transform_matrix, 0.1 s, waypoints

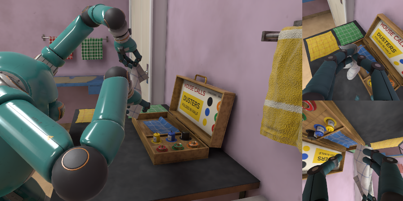R 451 -60 175, 35 70 -62, -90 44 -1, 50, tips 0 -34 146, 12 33 147, -12 33 146. L 468 96 336, 37 61 -70, 86 -52 0, 0, tips 0 9 146, 12 -4 148, -12 -7 146. Base. Camera 313 -822 413, 25 94 -25, 97 -25 2
right matrix: -0.264 -0.898 0.352 0.451 -0.559 0.440 0.703 -0.060 -0.786 -0.011 -0.618 0.175; gripper: 0.050; thumb: 0.000 -0.034 0.146; index: 0.012 0.033 0.147; middle: -0.012 0.033 0.146
left matrix: 0.362 0.856 0.368 0.468 0.603 -0.517 0.608 0.096 0.711 0.002 -0.703 0.336; gripper: 0.000; thumb: 0.000 0.009 0.146; index: 0.012 -0.004 0.148; middle: -0.012 -0.007 0.146
base: 0.000 0.000 0.000

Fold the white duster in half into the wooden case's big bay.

right matrix: -0.302 -0.849 0.433 0.459 -0.508 0.528 0.681 -0.036 -0.807 -0.015 -0.591 0.188; gripper: 0.049
left matrix: 0.384 0.807 0.448 0.501 0.534 -0.590 0.605 0.106 0.753 0.007 -0.658 0.341; thumb: 0.000 0.001 0.143; index: 0.012 0.004 0.145; middle: -0.012 -0.003 0.145
